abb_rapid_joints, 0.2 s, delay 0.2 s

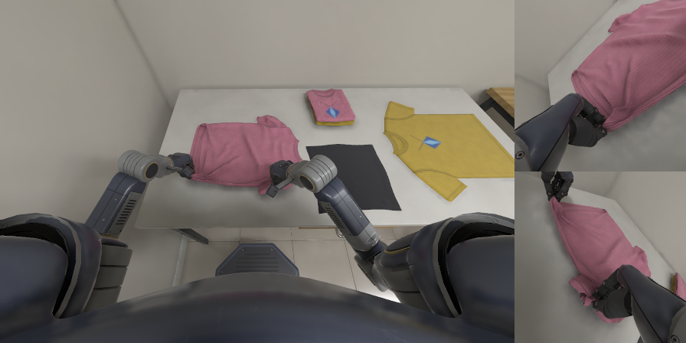R joints 65 21 -96 122 18 -86 14, 366 -71 848, -9 -1 -100, 87 48 -8, 0, tips 14 39 125, 22 51 126, 4 50 125, -13 47 122, -28 49 109. L joints 90 41 -97 115 36 -72 12, 414 258 832, -8 1 -100, -98 17 8, 0, tips 14 -41 124, 22 -51 126, 4 -50 125, -12 -47 122, -28 -49 110. Torso joints 565. Base. Head 0 60. Camera 99 1 1409, 50 0 -87, 0 -100 0
T_ROB_R: MoveAbsJ [65.1,21.0,-95.8,122.5,17.8,-86.2,13.6], vmax, fine, tool0;
T_ROB_R: g_MoveTo 0.0;
T_ROB_R: Set_thumb [14.2,38.9,125.0];
T_ROB_R: Set_index [21.8,51.2,126.0];
T_ROB_R: Set_middle [3.9,49.8,125.3];
T_ROB_R: Set_ring [-12.7,47.0,122.1];
T_ROB_R: Set_little [-27.8,49.1,109.4];
T_ROB_L: MoveAbsJ [90.3,41.2,-97.4,115.0,36.0,-72.3,12.1], vmax, fine, tool0;
T_ROB_L: g_MoveTo 0.0;
T_ROB_L: Set_thumb [13.9,-41.3,124.1];
T_ROB_L: Set_index [22.3,-50.9,125.7];
T_ROB_L: Set_middle [4.4,-49.7,125.2];
T_ROB_L: Set_ring [-12.4,-47.3,122.0];
T_ROB_L: Set_little [-27.9,-49.4,109.5];
Set_torso [565.2];
Set_base [0.0,0.0,0.0];
Set_head [-0.1,60.1];

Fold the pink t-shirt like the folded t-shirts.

T_ROB_R: MoveAbsJ [39.9,33.4,-70.0,115.8,29.9,-95.4,22.0], vmax, fine, tool0;
T_ROB_R: Set_thumb [20.0,76.5,105.4];
T_ROB_R: Set_index [18.6,29.7,115.9];
T_ROB_R: Set_middle [4.9,40.0,120.2];
T_ROB_R: Set_ring [-12.7,47.8,122.0];
T_ROB_R: Set_little [-27.8,49.0,109.4];
T_ROB_L: MoveAbsJ [77.8,45.2,-86.9,111.9,39.9,-81.1,17.5], vmax, fine, tool0;
T_ROB_L: Set_thumb [19.7,-75.1,106.0];
T_ROB_L: Set_index [19.0,-31.4,116.6];
T_ROB_L: Set_middle [4.9,-39.8,120.1];
T_ROB_L: Set_ring [-12.4,-47.2,122.0];
T_ROB_L: Set_little [-27.8,-49.3,109.5];
Set_head [0.0,59.9];
